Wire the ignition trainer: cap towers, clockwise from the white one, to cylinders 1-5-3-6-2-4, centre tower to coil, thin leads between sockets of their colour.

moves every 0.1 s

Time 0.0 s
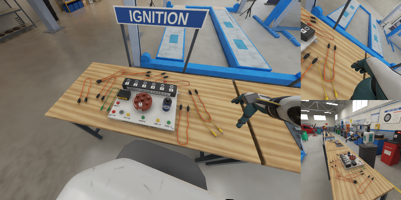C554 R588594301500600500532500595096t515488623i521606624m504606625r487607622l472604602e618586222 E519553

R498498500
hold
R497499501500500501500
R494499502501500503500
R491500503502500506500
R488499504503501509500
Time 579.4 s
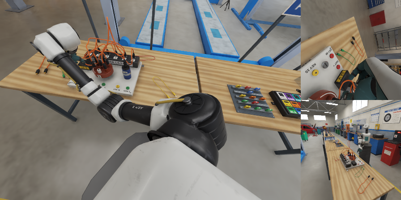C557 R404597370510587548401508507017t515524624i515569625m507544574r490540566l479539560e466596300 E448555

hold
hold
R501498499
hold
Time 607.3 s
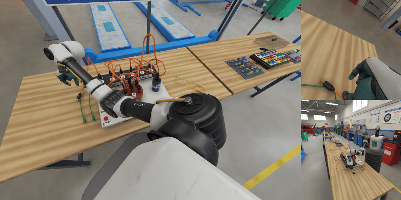C557 R391620350502600493400502496017t515525624i515569625m507543574r490540566l479539559e468596304 E448555

hold
hold
hold
E508500
E532500
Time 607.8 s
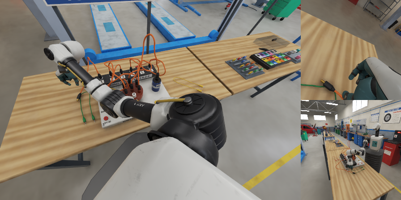C557 R391620350502600493400502496017t515525624i515569625m507543574r490540566l479539559e468596304 E448555

E564500
E593500
E605500
E598500
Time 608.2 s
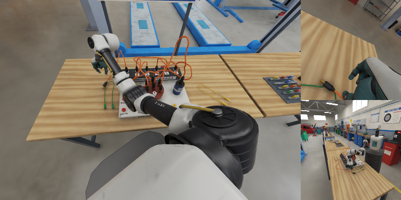C558 R435620379499600493404502528017t515525624i515569625m507543574r490540566l479539559e493596311 E467555

E571500
hold
hold
hold
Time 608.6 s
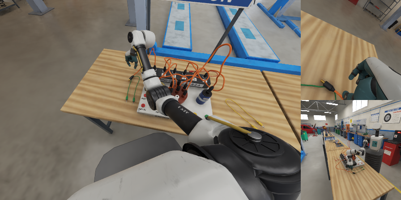C559 R472620390498600493414502551017t515525624i515569625m507543574r490540566l479539559e512596310 E480555

hold
hold
hold
R500499499499500501500
R503501499494502504500
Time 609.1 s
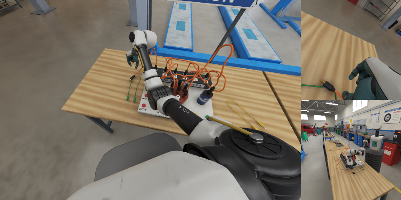C559 R473620391496600491414501551017t515525624i515569625m507543574r490540566l479539559e512596311 E481555

R505505500488504509500
R505510500482506513500
R502513499480507515500
R500512498482506514500
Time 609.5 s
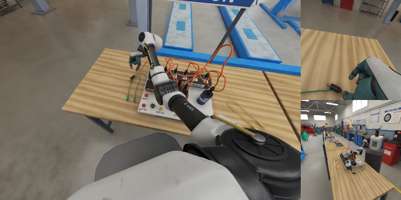C559 R473625390477592467419500558017t515525624i515569625m507543574r490540566l479539559e519593315 E481555

R499510498486505511500
R497512496492503506500
R497514495
R497510495
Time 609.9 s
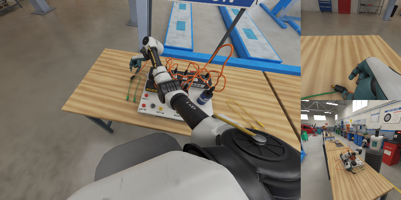C559 R472630388469586459421500561017t515525624i515569625m507543574r490540566l479539559e522592317 E481555

R499503497
hold
hold
hold
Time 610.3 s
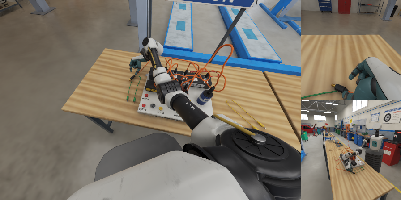C559 R472631388469586459421500561017t515525624i515569625m507543574r490540566l479539559e522593316 E481555

hold
hold
hold
hold
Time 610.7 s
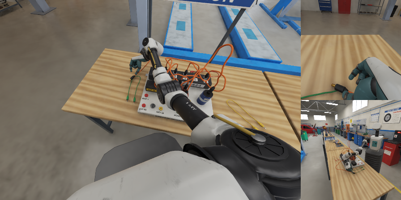C559 R472631388469586459421500561017t515525624i515569625m507543574r490540566l479539559e522593316 E481555

hold
R496499494505502496500
R494501489510504492500
R493504486512505490500
